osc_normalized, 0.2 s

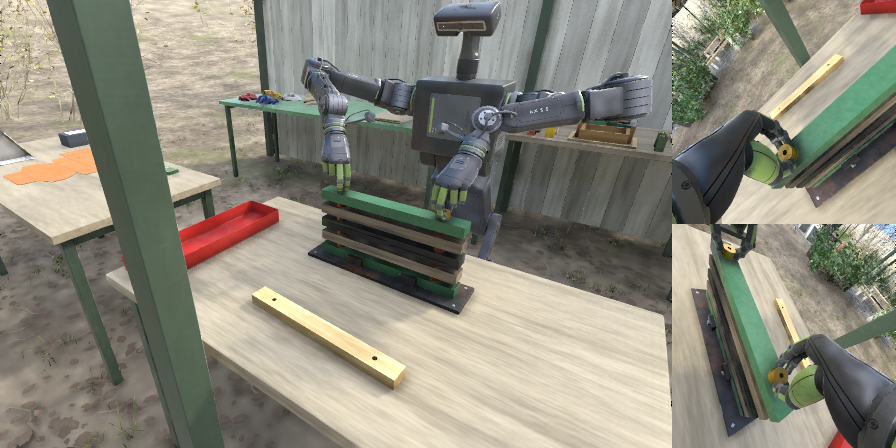R 511 -149 1016, -1 -1 -100, 77 64 -1, 19, tips 15 31 124, 24 65 125, 6 64 124, -10 42 56, -22 42 51. L 509 153 1016, 0 0 -100, -99 17 0, 19, tips 15 -30 124, 23 -63 125, 5 -65 125, -10 -43 56, -22 -42 51. Base. Camera 1331 424 1399, -72 -52 -45, -59 81 0

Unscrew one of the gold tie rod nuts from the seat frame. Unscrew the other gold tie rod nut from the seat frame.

[-0.002, -0.002, 0.002, 0.011, 0.010, 0.422, 0.92, -0.004, -0.043, 0.022, 0.001, 0.020, 0.011, 0.000, 0.014, 0.012, 0.000, 0.000, 0.000, 0.000, 0.000, 0.000, 0.002, -0.004, 0.000, -0.001, -0.009, 0.415, 0.91, -0.005, 0.020, 0.010, 0.005, -0.009, 0.003, 0.002, -0.007, 0.004, 0.000, 0.000, 0.000, 0.000, 0.000, 0.000, 0.000, 0.000, 0.000]
